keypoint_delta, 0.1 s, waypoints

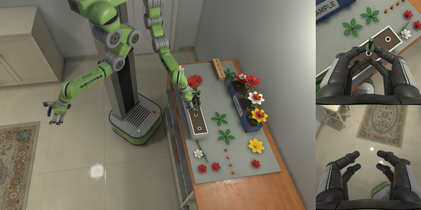R -581 1100 594, -57 78 -25, -41 0 91, 40, tips 18 -28 146, 18 28 147, -18 28 147, -18 -28 147. L 260 1148 713, 50 82 -28, -49 -1 -87, 10, tips 19 16 147, 18 -11 147, -18 -9 146, -18 8 146. Base. Camera 1314, 2 85 53, 100 -2 0

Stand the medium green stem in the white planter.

R500500501502500494498500502i500500500m500500500r500500500 L500499500492500486508500515t500508500i500489500m500488500r500513501 B500500500
